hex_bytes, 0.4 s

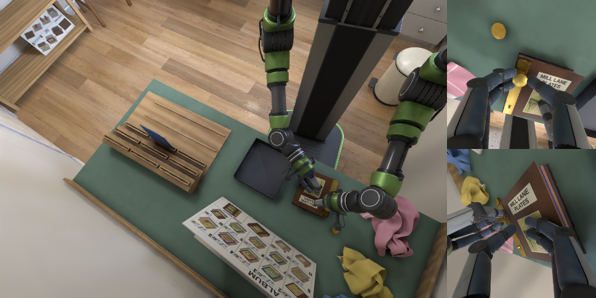R 227 952 184, 39 71 -58, -41 70 58, 13, tips 0 -16 146, 12 14 146, -12 14 147. L 268 951 117, 0 100 0, -97 0 24, 16, tips 0 17 145, 12 -16 146, -12 -17 146. Base. Camera 1011, -11 93 35, 99 12 0

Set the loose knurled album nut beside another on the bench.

800800800800800800BF28008008008008008008008008008007F67388027FA7B1FEA800800800800800800800800800800800800
